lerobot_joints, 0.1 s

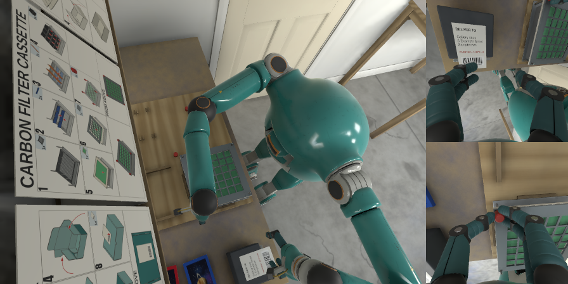R joints 121 19 -71 65 -90 99 -10, 520 89 83, -1 -8 -100, -13 -99 8, 5, tips 0 -11 144, 12 10 146, -12 13 147. L joints 32 99 21 120 -57 94 -52, 370 306 186, 0 -33 -94, -14 -93 33, 67, tips 0 43 145, 12 -41 147, -12 -41 146. Torso joints 374. Base. Camera 630 204 1004, -27 -32 -91, -90 42 11
{"right_j1.pos": 120.5, "right_j2.pos": 18.9, "right_j3.pos": -71.2, "right_j4.pos": 65.2, "right_j5.pos": -90.0, "right_j6.pos": 99.0, "right_j7.pos": -10.0, "right_grip.pos": 4, "right_thumb_x.pos": 0.0, "right_thumb_y.pos": -10.8, "right_thumb_z.pos": 144.0, "right_index_x.pos": 11.5, "right_index_y.pos": 10.1, "right_index_z.pos": 145.9, "right_middle_x.pos": -11.5, "right_middle_y.pos": 12.7, "right_middle_z.pos": 146.9, "left_j1.pos": 31.9, "left_j2.pos": 98.7, "left_j3.pos": 21.4, "left_j4.pos": 119.7, "left_j5.pos": -57.0, "left_j6.pos": 94.2, "left_j7.pos": -52.4, "left_grip.pos": 53, "left_thumb_x.pos": 0.0, "left_thumb_y.pos": 42.8, "left_thumb_z.pos": 145.4, "left_index_x.pos": 11.5, "left_index_y.pos": -41.3, "left_index_z.pos": 146.6, "left_middle_x.pos": -11.5, "left_middle_y.pos": -41.2, "left_middle_z.pos": 146.4, "t1.pos": 374.5, "forward.pos": 0.0, "left.pos": 0.0, "turn_left.pos": 0.0}

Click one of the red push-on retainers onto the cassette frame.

{"right_j1.pos": 120.5, "right_j2.pos": 18.9, "right_j3.pos": -71.3, "right_j4.pos": 65.3, "right_j5.pos": -90.0, "right_j6.pos": 99.0, "right_j7.pos": -10.0, "right_grip.pos": 7, "right_thumb_x.pos": 0.0, "right_thumb_y.pos": -13.3, "right_thumb_z.pos": 143.4, "right_index_x.pos": 11.5, "right_index_y.pos": 12.7, "right_index_z.pos": 145.4, "right_middle_x.pos": -11.5, "right_middle_y.pos": 15.2, "right_middle_z.pos": 146.3, "left_j1.pos": 31.9, "left_j2.pos": 98.7, "left_j3.pos": 21.4, "left_j4.pos": 119.7, "left_j5.pos": -57.0, "left_j6.pos": 94.2, "left_j7.pos": -52.4, "left_grip.pos": 53, "left_thumb_x.pos": 0.0, "left_thumb_y.pos": 42.5, "left_thumb_z.pos": 145.8, "left_index_x.pos": 11.5, "left_index_y.pos": -40.8, "left_index_z.pos": 146.8, "left_middle_x.pos": -11.5, "left_middle_y.pos": -40.8, "left_middle_z.pos": 146.7, "t1.pos": 374.5, "forward.pos": -0.1, "left.pos": 0.0, "turn_left.pos": 0.0}
